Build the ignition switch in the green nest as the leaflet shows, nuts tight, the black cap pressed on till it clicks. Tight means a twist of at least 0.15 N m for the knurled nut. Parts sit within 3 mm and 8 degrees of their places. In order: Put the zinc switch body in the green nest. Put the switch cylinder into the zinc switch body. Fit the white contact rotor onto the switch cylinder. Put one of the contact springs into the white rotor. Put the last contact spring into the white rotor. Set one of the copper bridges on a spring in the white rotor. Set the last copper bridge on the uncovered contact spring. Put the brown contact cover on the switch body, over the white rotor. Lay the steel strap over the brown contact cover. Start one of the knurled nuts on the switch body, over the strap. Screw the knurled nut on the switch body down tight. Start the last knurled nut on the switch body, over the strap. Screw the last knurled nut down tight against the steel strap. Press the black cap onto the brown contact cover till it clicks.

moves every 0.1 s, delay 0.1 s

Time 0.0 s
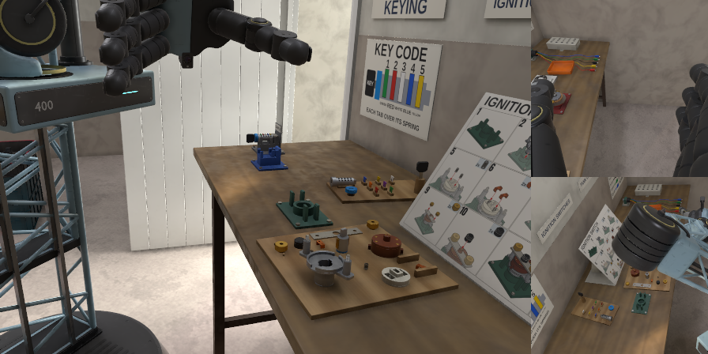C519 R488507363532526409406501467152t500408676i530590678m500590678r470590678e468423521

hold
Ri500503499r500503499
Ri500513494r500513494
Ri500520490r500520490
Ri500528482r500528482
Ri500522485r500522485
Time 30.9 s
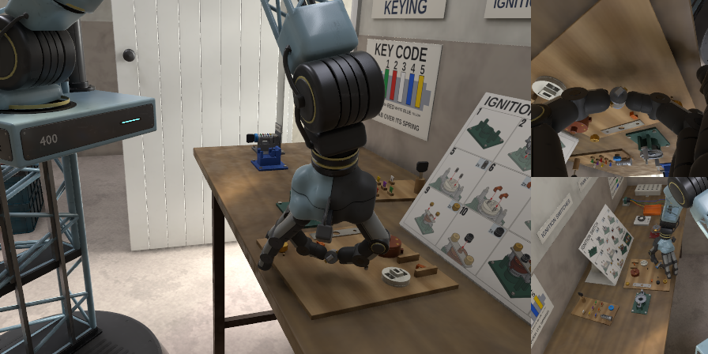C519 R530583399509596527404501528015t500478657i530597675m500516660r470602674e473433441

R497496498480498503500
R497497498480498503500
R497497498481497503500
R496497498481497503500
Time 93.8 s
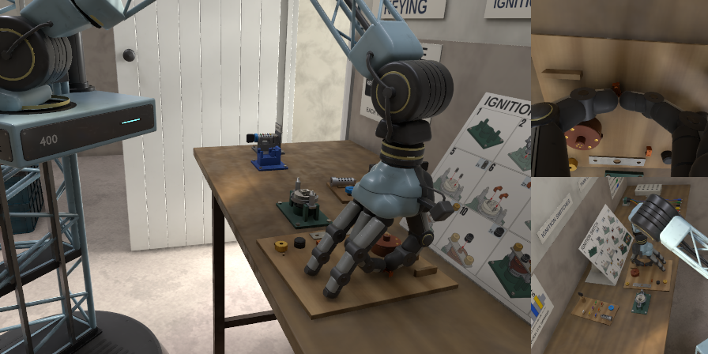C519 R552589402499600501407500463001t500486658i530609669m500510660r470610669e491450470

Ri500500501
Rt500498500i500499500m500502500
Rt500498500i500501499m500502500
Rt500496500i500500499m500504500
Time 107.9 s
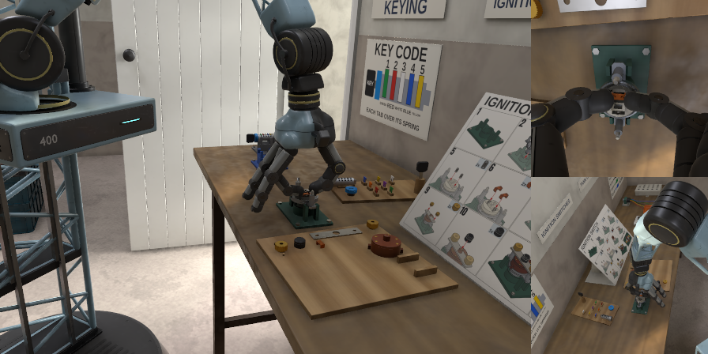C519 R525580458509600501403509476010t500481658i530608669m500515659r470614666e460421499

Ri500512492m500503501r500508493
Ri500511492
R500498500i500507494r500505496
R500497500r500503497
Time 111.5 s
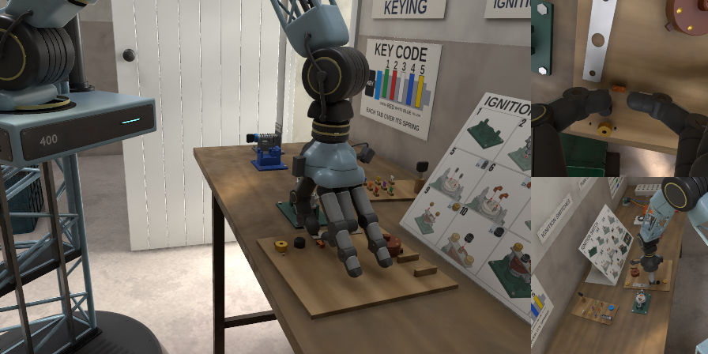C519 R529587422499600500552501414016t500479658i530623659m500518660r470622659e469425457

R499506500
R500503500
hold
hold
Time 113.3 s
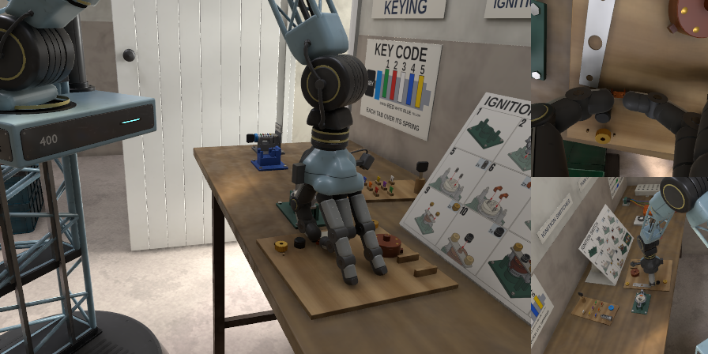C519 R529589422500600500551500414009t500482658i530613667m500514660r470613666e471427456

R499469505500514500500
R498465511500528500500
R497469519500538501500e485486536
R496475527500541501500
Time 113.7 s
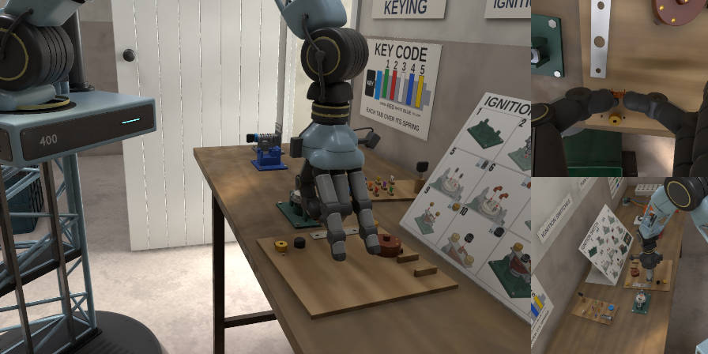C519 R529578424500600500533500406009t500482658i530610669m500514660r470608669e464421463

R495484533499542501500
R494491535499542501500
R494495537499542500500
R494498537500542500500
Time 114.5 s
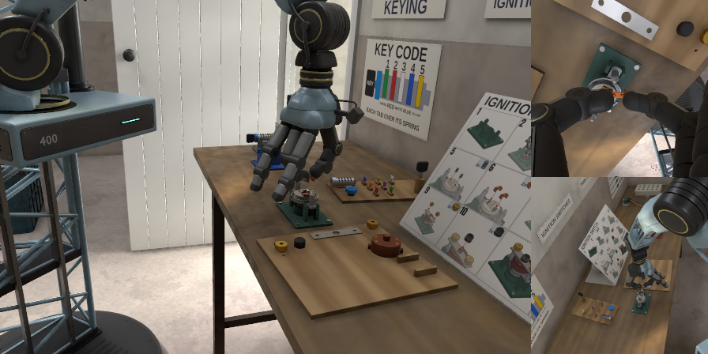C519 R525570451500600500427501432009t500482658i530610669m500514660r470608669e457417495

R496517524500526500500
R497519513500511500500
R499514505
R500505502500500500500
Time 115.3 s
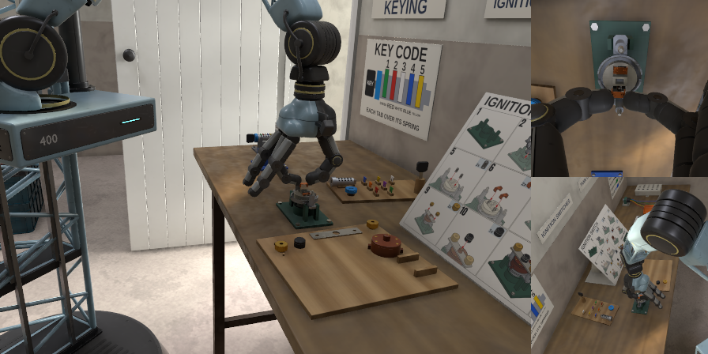C519 R524577464500600500404500473009t500482658i530610669m500514660r470608669e459422506

R499505500
hold
hold
hold
hold
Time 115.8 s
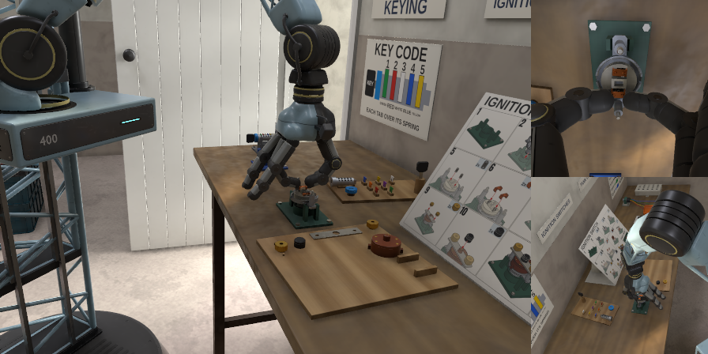C519 R523579464500600500404500473009t500482658i530610669m500514660r470608669e459423506

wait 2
R500502500
R499503500
R500504500
hold
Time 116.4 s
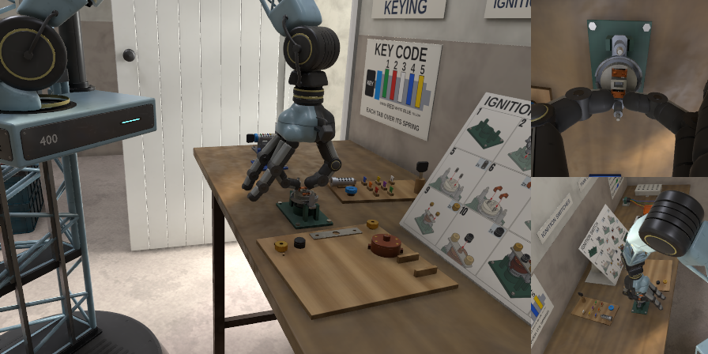C519 R523580465500600500404500473009t500482658i530610669m500514660r470608669e460423506

hold
hold
Ri500505497m500498500
Rt500501500i500502499m500499500
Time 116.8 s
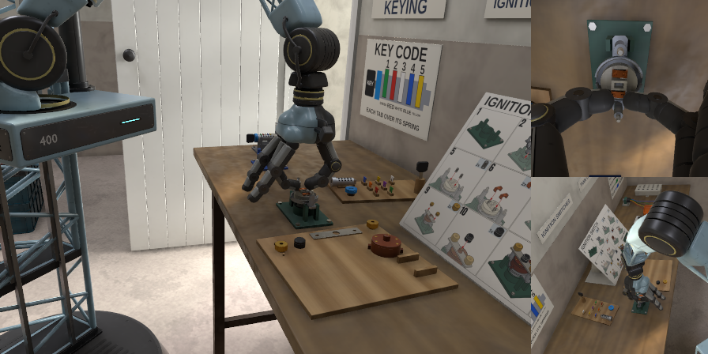C519 R523580465500600500404500473009t500482658i530610669m500514660r470608669e460424506

Rt500499500i500500499m500501500
Ri500498501
Rt500498500i500498502
Rt500497500i500506496m500504500r500507496
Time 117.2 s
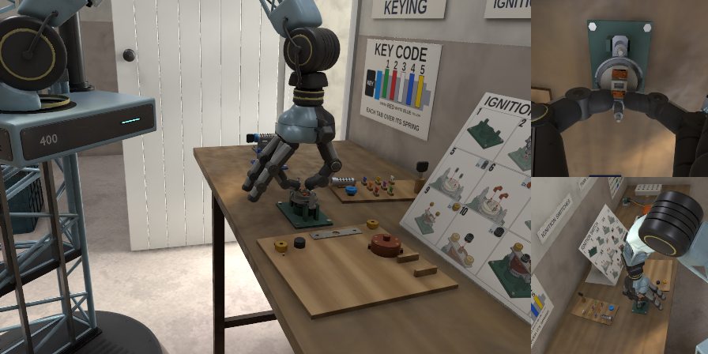C519 R523580464500600500404500473010t500481658i530610668m500514660r470608669e460424506

Rt500498500i500510493r500511492
Ri500511491r500512491
Ri500509493r500509492
Rm500501500r500507495
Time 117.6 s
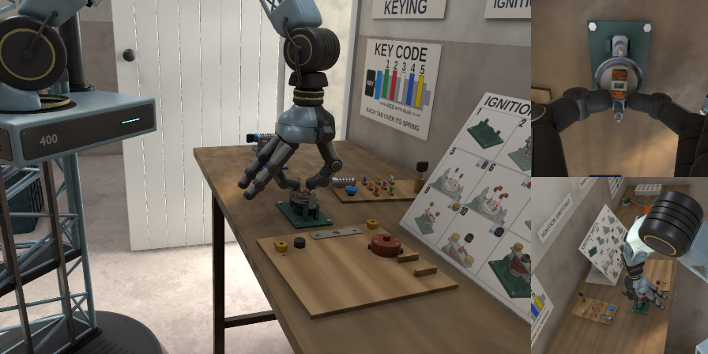C519 R523580465500600500404500473015t500479658i530619662m500518660r470619662e460424506

hold
R499498500i500503497r500502498
R499496500
R500492500r500501499
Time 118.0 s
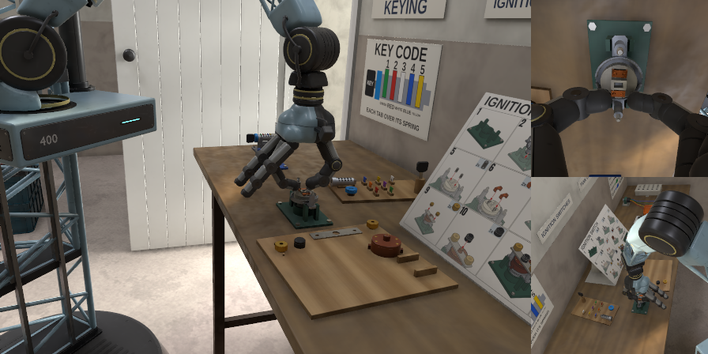C519 R523580465500600500404500473016t500479658i530623658m500518660r470624658e460424506

R500489500
R500491500
hold
hold
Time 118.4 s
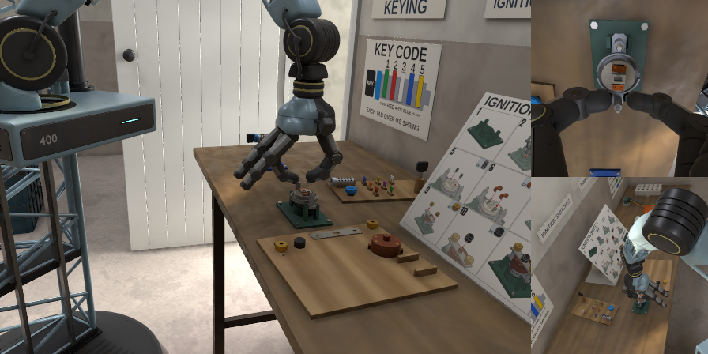C519 R523576465500600500404500473016t500479658i530624657m500519660r470625656e458422506

hold
R501486498499499497500m500499500
R504472495499498494500t500501500
R508467488498496489500
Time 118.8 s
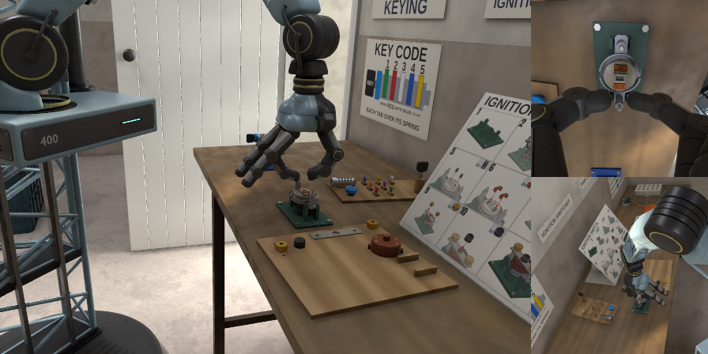C519 R524573464503600499404502472016t500479658i530624657m500518660r470625656e456420506

R513472481497495485500
R518479476497494482500t500501500
R520484473497494482500e486485470
R524489467497493485500e499494477
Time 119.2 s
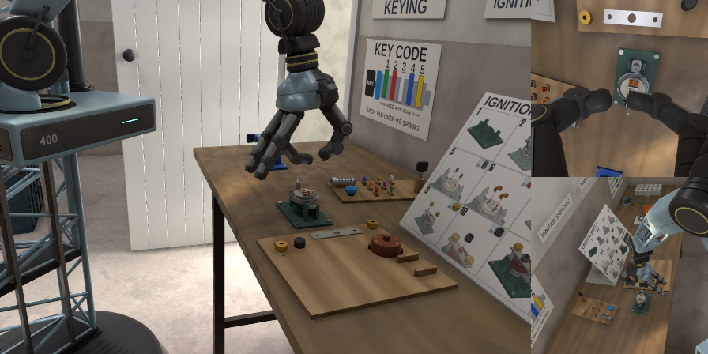C519 R530562455524597496409521464015t500480658i530624657m500518660r470625656e445411497

R529494464496492489500e512503484
R533502461495492495500e527513490
R534510460493493501500e536522497
R533516463490494507500e543529504
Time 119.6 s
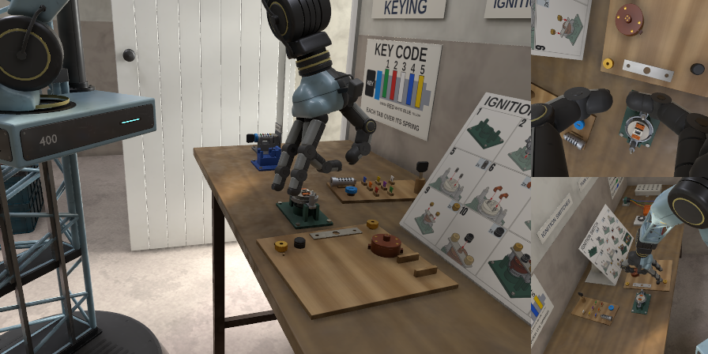C519 R542560439536593493417529452014t500480658i530624657m500518660r470625656e449411490

R531520466488495510500e544535509
R527524469487496510500e544540516
R523528473487496509500
R516527483490497505500
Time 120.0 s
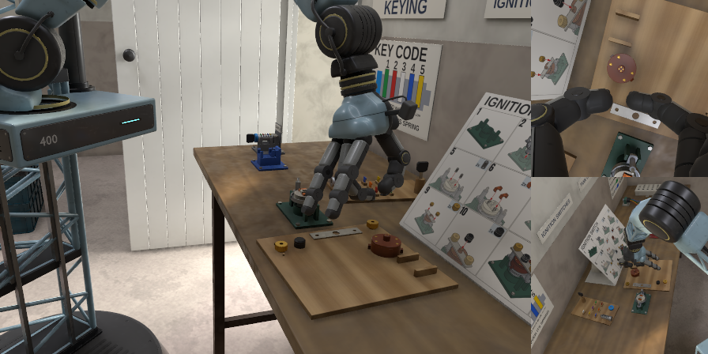C519 R552568426525595482418511444014t500480658i530624657m500518660r470625656e467426492

R509524491494498502500
R502513496497500500500
R500505499
hold
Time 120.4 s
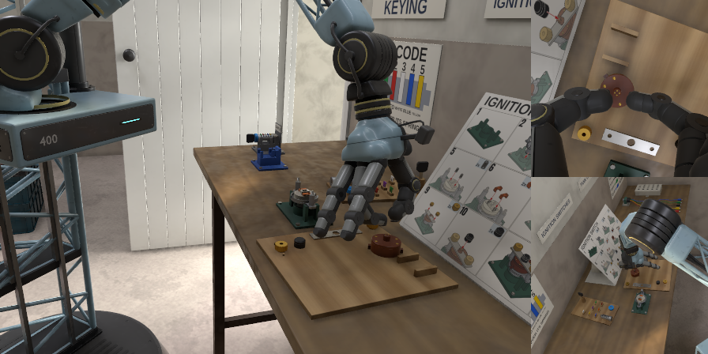C519 R557577420520594473419500441014t500480658i530624657m500518660r470625656e477437496

hold
R500507501
R500514502
R500516501
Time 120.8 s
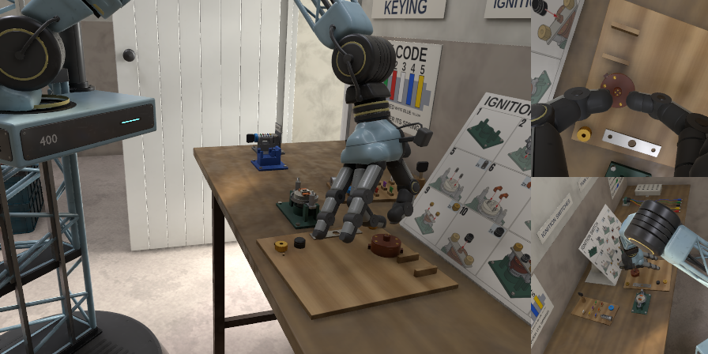C519 R557579421520594473419500441014t500480658i530624657m500518660r470625656e478437497

R500513500
R499508500
hold
hold
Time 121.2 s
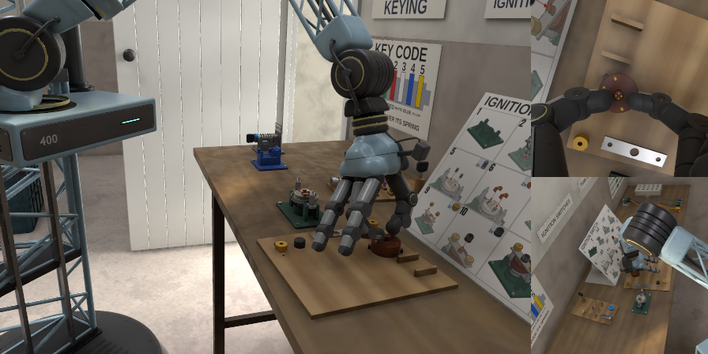C519 R557584421520594473419500441014t500480658i530624657m500518660r470625656e480440496

hold
Rt500503500m500496500
Rt500505500m500495500
Rm500495500
Rt500504500m500495500
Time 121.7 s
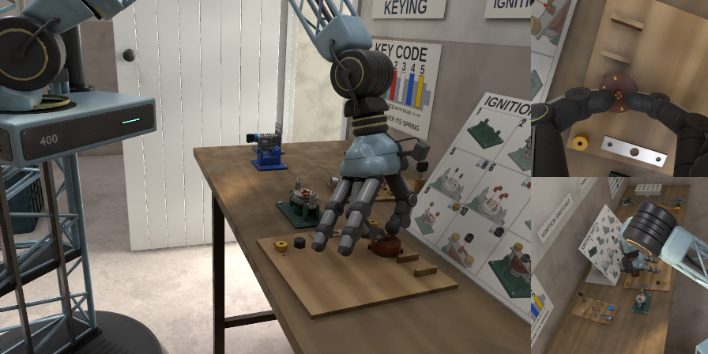C519 R557584421520594473419500441010t500482658i530624657m500515660r470625656e480440496

Rt500504500m500495500
Rt500499500m500499500
Rt500501498i500498502m500496497r500498502
Rt500503497i500493506m500494495r500493506
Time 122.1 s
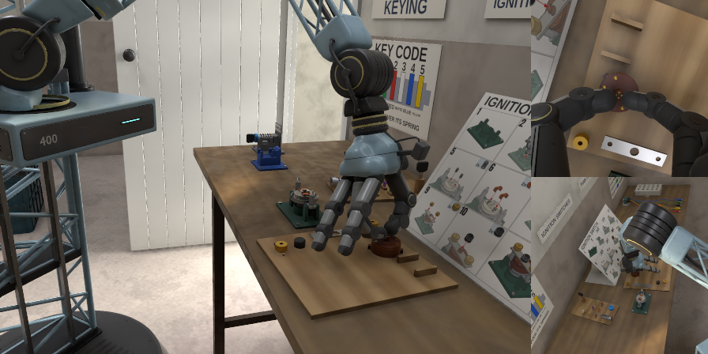C519 R557584421520594473419500441004t500485659i530624657m500512661r470625656e480440496

Rm500494496
Rt500505498i500492506m500493497r500492506
Ri500492506r500492506
Ri500492506r500492506
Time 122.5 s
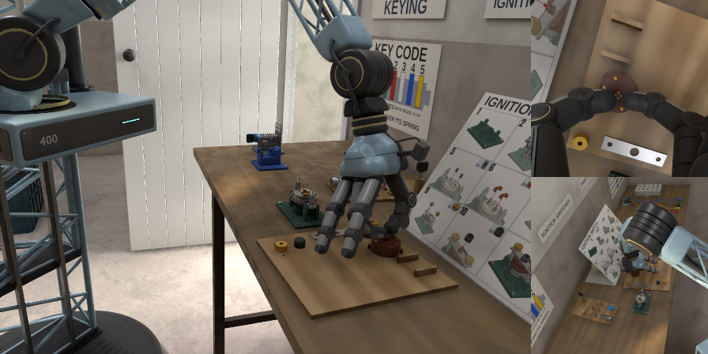C519 R557584421520594473419500441005t500484658i530618663m500512660r470618662e480440496

Ri500492505m500493496r500492505
R500494500i500492505r500492505
R500482500i500492505r500492505
R496469504500497500500t500504497i500492505r500492505
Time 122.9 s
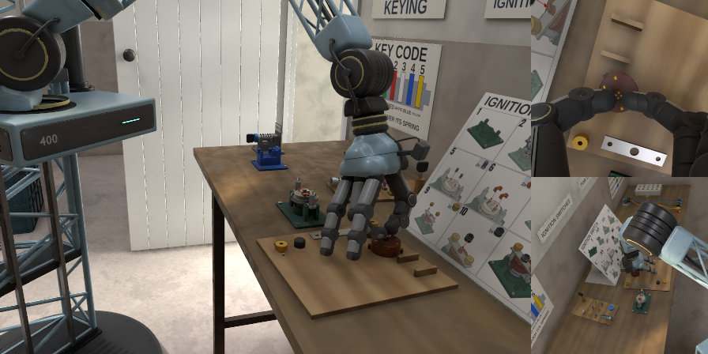C519 R557583421520594473419500441004t500484658i530608669m500512660r470608669e480439496

R490460510500492501500i500492505r500492505
R482461520501489501500i500494503r500493504
R473470530501487501500
R467482537500485500500
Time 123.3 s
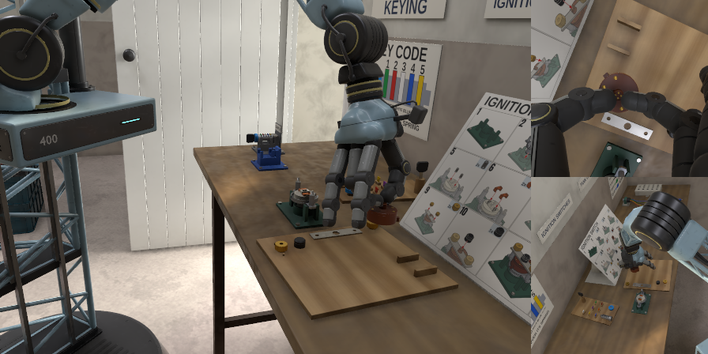C519 R553569426522594475425500434004t500484658i530599675m500512660r470600674e469428497

R464492540500485500500i500498501
R463498540500485501500
R464499541500486501500
R465501540500486500500
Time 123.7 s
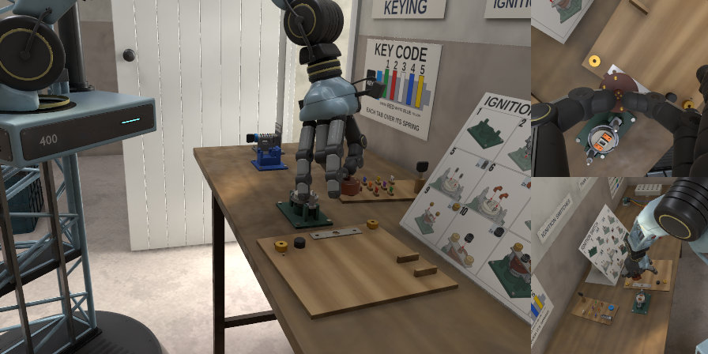C519 R539564443527594481441500419004t500484658i530596676m500512660r470598676e452415497

R466505537500487500500
R473511528501490500500
R484517518501495500500
R492516508
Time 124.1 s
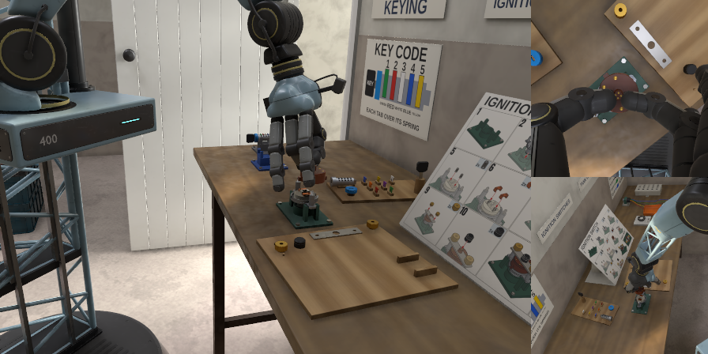C519 R526566459531594485457500410004t500484658i530596676m500512660r470597676e442408496

R497508503
R499501501
hold
hold
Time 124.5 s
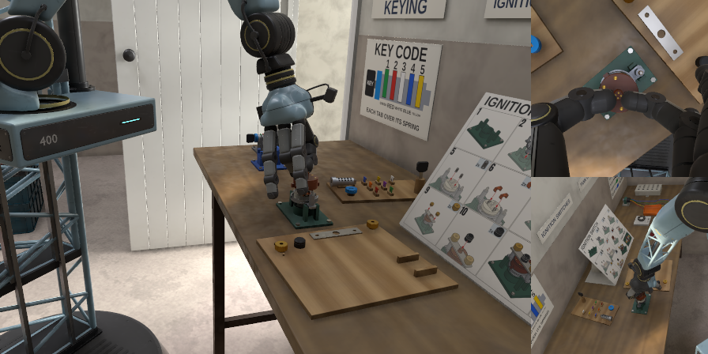C519 R524570461531594486458500409004t500484658i530596676m500512660r470597676e443409495

R500505499501499500500
R499508499502498500500
R500510498503499500500
R500507499502499499500
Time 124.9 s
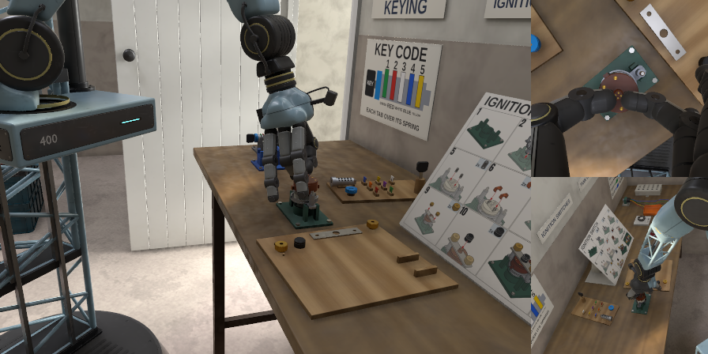C519 R524572461531594488459501409004t500484658i530596676m500512660r470597676e445409491

R500504500
R499501500501500500500
hold
hold
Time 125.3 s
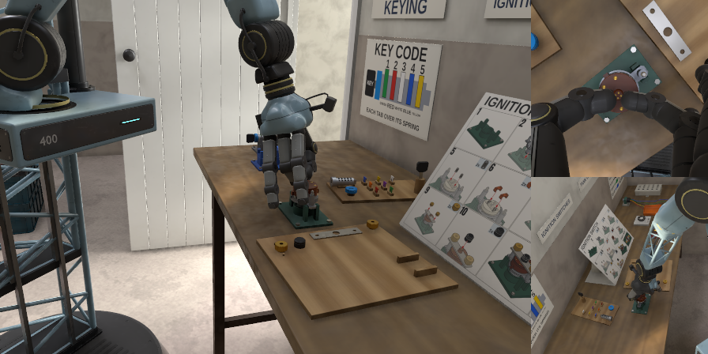C519 R524574461532594489460503408004t500484658i530596676m500512660r470597676e447409486

hold
R500501500
R500503500
R500505500
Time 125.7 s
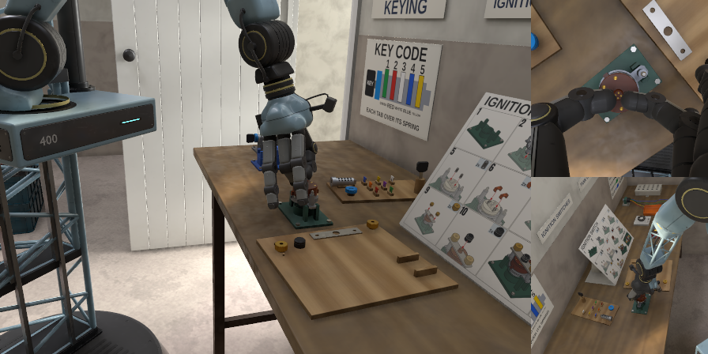C519 R524574461532594490460504409004t500484658i530596676m500512660r470597676e447409486

R500505500
R500504500
R500503500
R500502500
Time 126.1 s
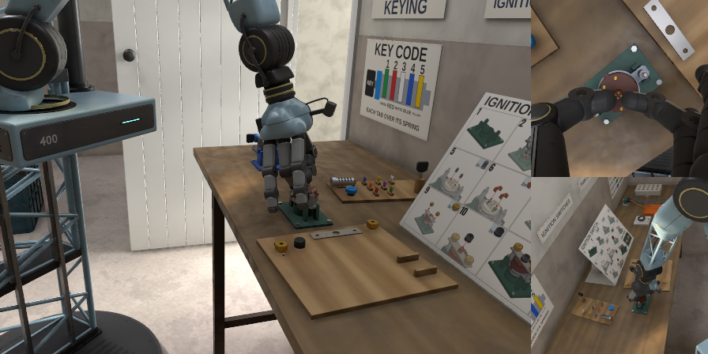C519 R524576461532594490460504409004t500484658i530596676m500512660r470597676e449410485

R500500500
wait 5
Rt500503499m500496499
R500499499t500501500m500499500
Rt500499500m500501500
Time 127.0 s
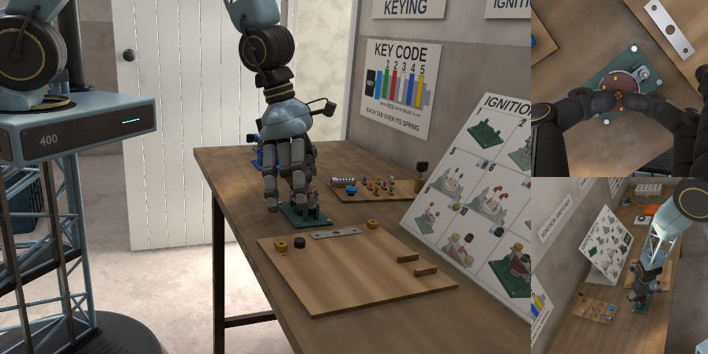C519 R524576461532594490460504409005t500484658i530596676m500512660r470597676e449410485

hold
Rt500498500m500502500
Rt500496500i500510495m500504500r500509495
Ri500517490m500505500r500516490
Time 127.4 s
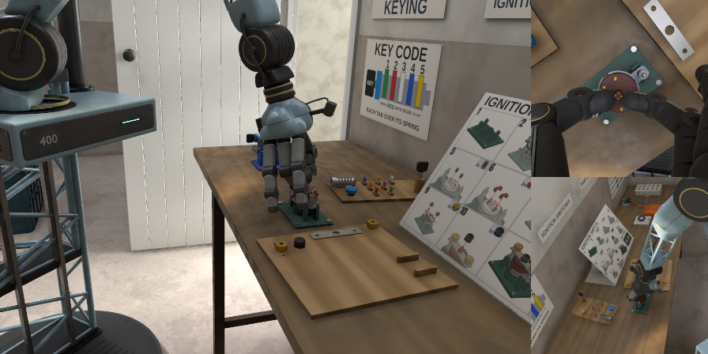C519 R524576460532594490460504409007t500483658i530596676m500513660r470598676e449410484

Rt500498500i500517490r500520487
Ri500515490r500516489
Ri500513490r500513490
R500499500i500510492
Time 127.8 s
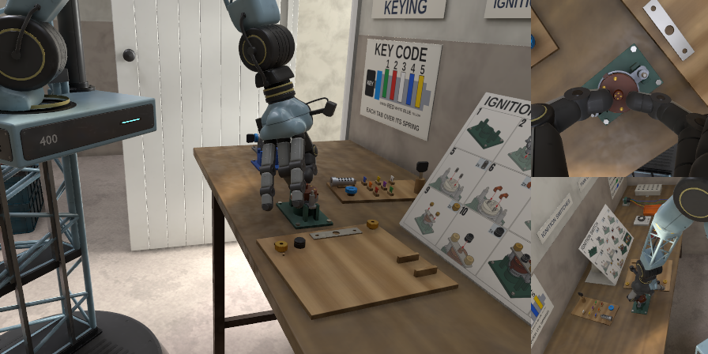C519 R524576460532594490460504409014t500480658i530614666m500517660r470616664e449410484

R500498500i500507494r500505496
R500495500
R500490500r500501499
R500489501
